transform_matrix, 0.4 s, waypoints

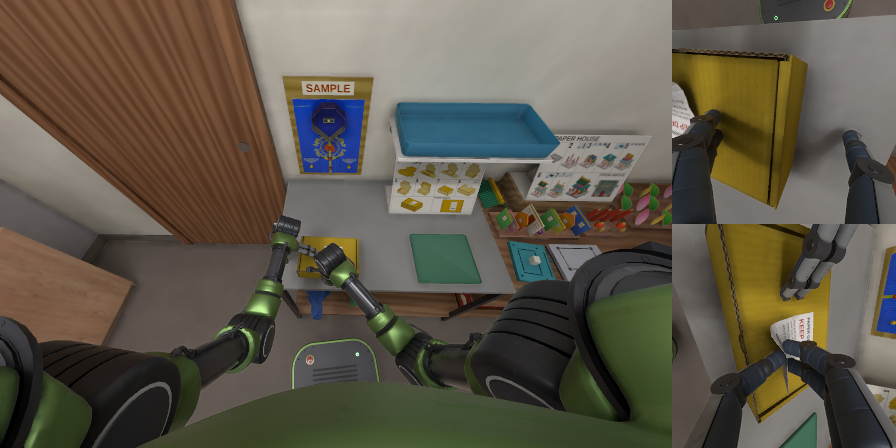R 450 -25 894, 61 -7 -79, 79 -9 61, 0, tips 0 -6 145, 12 7 146, -12 7 146. L 515 106 842, -4 -34 -94, 14 93 -34, 126, tips 0 75 146, 12 -74 147, -12 -75 146. Base. Head -6 57. Camera 101 -6 1725, 54 -5 -84, -10 -99 0
right matrix: 0.111 0.786 0.608 0.450 0.994 -0.087 -0.068 -0.025 0.000 0.611 -0.791 0.894; gripper: 0.000; thumb: 0.000 -0.006 0.145; index: 0.012 0.007 0.146; middle: -0.012 0.007 0.146
left matrix: -0.989 0.139 -0.044 0.515 0.145 0.930 -0.338 0.106 -0.006 -0.341 -0.940 0.842; gripper: 0.126; thumb: 0.000 0.075 0.146; index: 0.012 -0.074 0.147; middle: -0.012 -0.075 0.146
base: 0.000 0.000 0.000
head: -0.100 1.000

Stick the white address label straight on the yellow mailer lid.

right matrix: 0.112 0.625 0.772 0.453 0.994 -0.071 -0.087 -0.026 0.001 0.777 -0.629 0.905; thumb: 0.000 0.000 0.143; index: 0.012 0.002 0.144; middle: -0.012 0.001 0.144
left matrix: -0.990 0.136 -0.044 0.514 0.143 0.940 -0.308 0.106 -0.001 -0.311 -0.950 0.837; gripper: 0.118; index: 0.012 -0.065 0.150; middle: -0.012 -0.062 0.151
head: -0.098 1.000
